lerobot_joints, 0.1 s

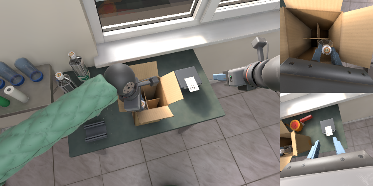R joints 82 55 -80 129 -120 87 -106, 695 -194 330, 50 0 -87, -1 -100 0, 44. L joints 82 46 -88 111 95 -74 -40, 703 103 222, -9 -30 -95, -97 24 2, 29. Torso joints 706. Base. Camera 506 178 805, 38 -13 -91, -27 -96 3
{"right_j1.pos": 82.4, "right_j2.pos": 54.6, "right_j3.pos": -79.9, "right_j4.pos": 129.5, "right_j5.pos": -120.2, "right_j6.pos": 87.4, "right_j7.pos": -106.0, "right_grip.pos": 40, "left_j1.pos": 81.7, "left_j2.pos": 45.8, "left_j3.pos": -88.4, "left_j4.pos": 111.2, "left_j5.pos": 95.0, "left_j6.pos": -74.3, "left_j7.pos": -40.3, "left_grip.pos": 26, "t1.pos": 705.7, "forward.pos": 0.0, "left.pos": 0.0, "turn_left.pos": 0.0}

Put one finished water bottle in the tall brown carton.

{"right_j1.pos": 82.4, "right_j2.pos": 54.6, "right_j3.pos": -79.9, "right_j4.pos": 129.5, "right_j5.pos": -120.2, "right_j6.pos": 87.4, "right_j7.pos": -105.9, "right_grip.pos": 40, "left_j1.pos": 81.7, "left_j2.pos": 45.7, "left_j3.pos": -88.4, "left_j4.pos": 111.2, "left_j5.pos": 95.0, "left_j6.pos": -74.3, "left_j7.pos": -40.2, "left_grip.pos": 40, "t1.pos": 705.8, "forward.pos": 0.0, "left.pos": 0.0, "turn_left.pos": 0.0}
